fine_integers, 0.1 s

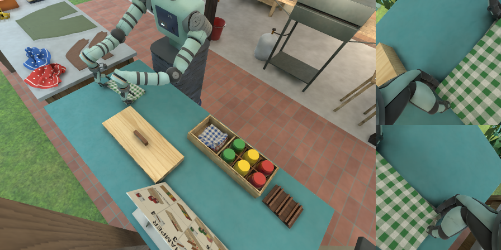R 559 -109 808, -64 -5 -77, 76 6 -64, 27, tips 13 20 104, 18 59 105, 4 59 105. L 533 113 807, -64 -5 -76, -76 -6 65, 28, tips 13 -19 105, 18 -59 105, 4 -61 105. Base. Camera 883 836 1646, -44 -33 -83, -68 73 7
55877,-10906,80805,-17533,-18954,6920,2665,1275,1978,10450,1788,5879,10538,360,5928,10523,53309,11254,80657,18756,-17329,-6322,2784,1289,-1944,10477,1775,-5883,10509,418,-6092,10539,0,0,0

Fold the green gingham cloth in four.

56061,-10874,81103,-17544,-18996,6823,2673,1272,1991,10450,1825,5940,10537,387,5956,10569,53461,11264,81059,18826,-17368,-6319,2693,1295,-1956,10478,1773,-5895,10509,313,-5974,10535,-1,-7,0
